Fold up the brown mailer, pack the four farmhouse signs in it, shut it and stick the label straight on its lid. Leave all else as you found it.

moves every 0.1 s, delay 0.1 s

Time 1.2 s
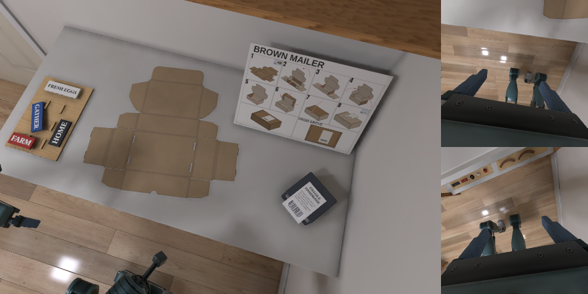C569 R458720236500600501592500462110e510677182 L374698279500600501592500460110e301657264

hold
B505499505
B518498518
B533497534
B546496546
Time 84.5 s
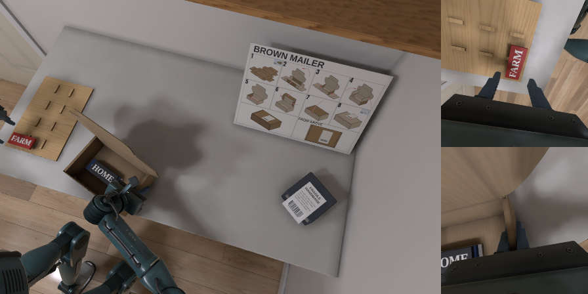C569 R443743308532582547583500444009e476704226 L330727350501600501468501405058e260687324

hold
hold
L499518500498500494500
L497535501497500489500
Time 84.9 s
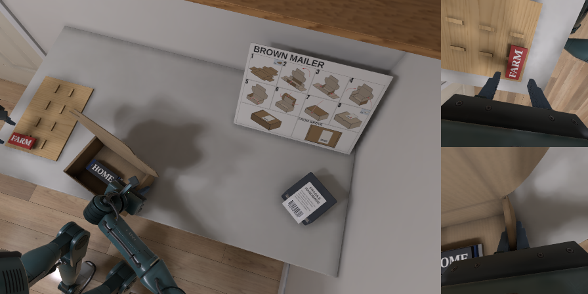C569 R443743308532582547583500444009e476704226 L331728350502600500468501405058e260687324

L498538500497500491500
L502530499
L502517499
L501506500
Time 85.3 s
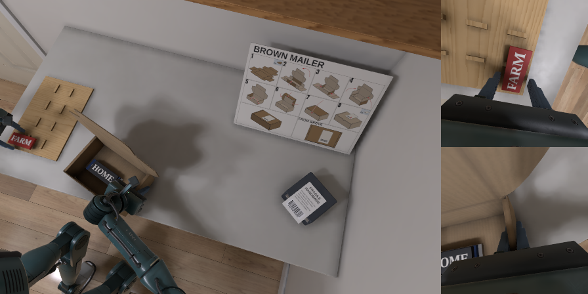C569 R443743308532582547583500444009e476704226 L330743350512599496468500405058e255689320

hold
hold
L500500500500500500460
L500500500500500500460
L500500500500500500460
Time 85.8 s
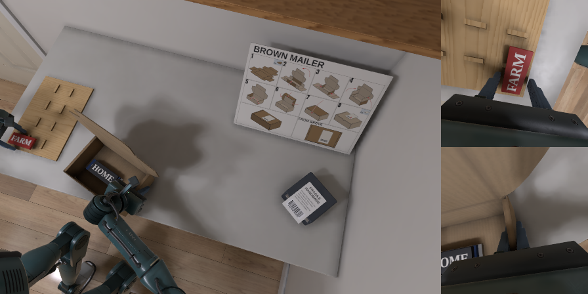C569 R443743308532582547583500444009e476704226 L330743350512599497468501405053e255690320

L500500500500500500460
L500500500500500500490
L500500500500500500490
L500496501500500500490
L500477501500501500500
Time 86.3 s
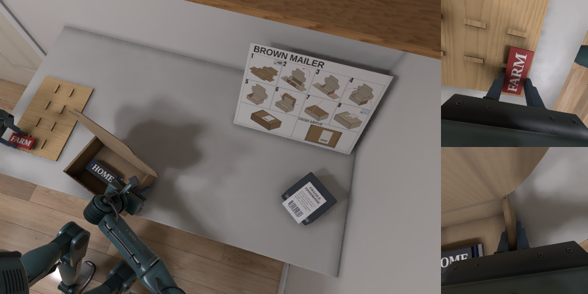C569 R443743308532582547583500444009e476704226 L330743350512599497468501405041e255690320

L502459501500502500500
L520461500501505502500
Re500500500 L542471498502510504500e540492533
L555481497502512506500e553490538
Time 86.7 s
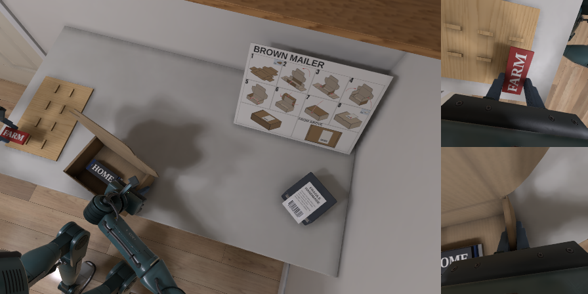C569 R443743308532582547583500444009e476704226 L333730350511599497465501406041e259688323

L559485495502513506500e560490535
L560490491502512505500e561490528
L560492486502509503500
L558495478501505502500
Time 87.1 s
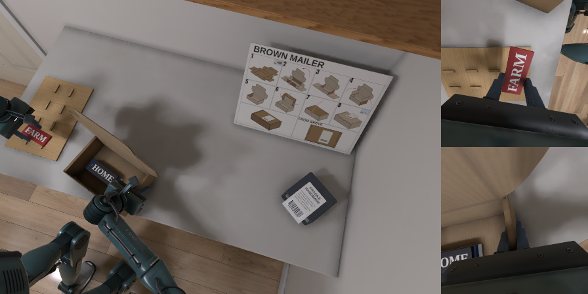C569 R443743308532582547583500444009e476704226 L358723347502600499448500415041e284684338

L556497472501503500500
L555499468
L554501467
L552505467e554495496
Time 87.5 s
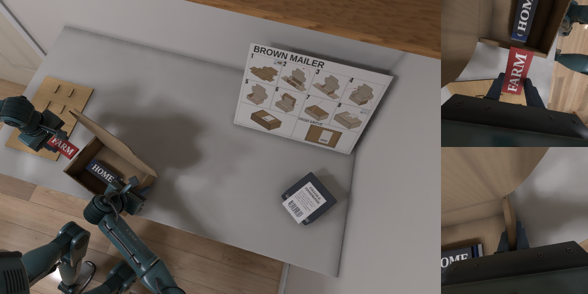C569 R443743308532582547583500444009e476704226 L383721336500600500443500418041e309681342

L547511470
L537524478
L525536487
L512537495
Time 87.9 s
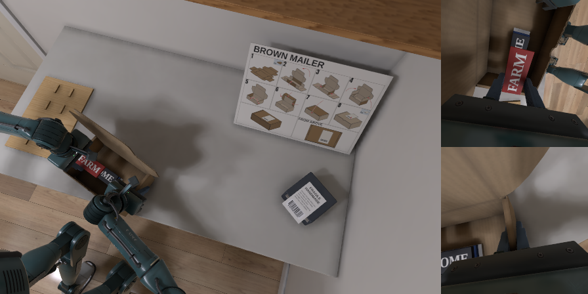C569 R443743308532582547583500444009e476704226 L403726323500600500443500418041e330682340

L503530499
L499518500
hold
hold
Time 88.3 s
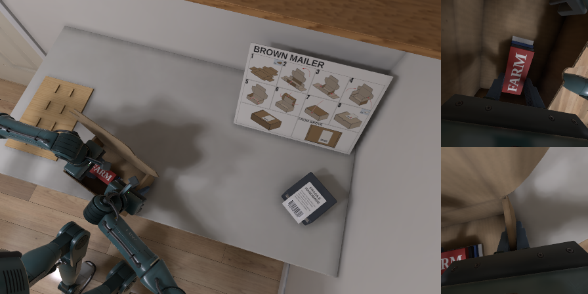C569 R443743308532582547583500444009e476704226 L406739321500600500443500418041e332688339

L500500500
L500501500500500500517
hold
hold
hold
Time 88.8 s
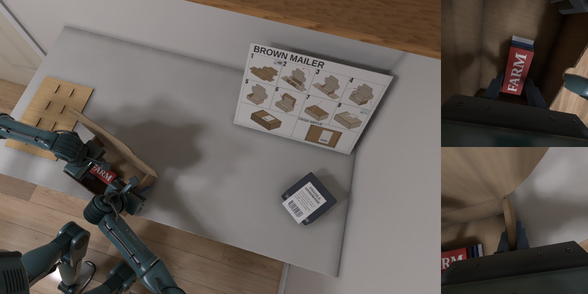C569 R443743308532582547583500444009e476704226 L406740321500600500443501418051e332689340

L500498500
L499490499
L498482498
L498478497e499487500
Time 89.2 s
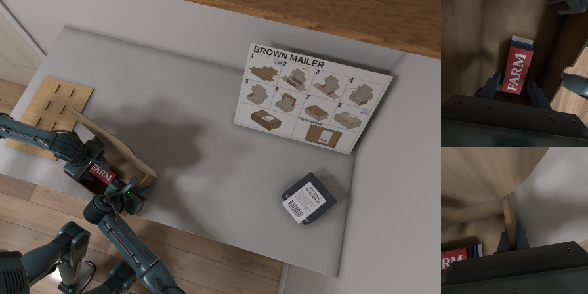C569 R443743308532582547583500444009e476704226 L405738321500600500443500418058e332688340

L498479497e501485499
L499487498
L499496499
hold
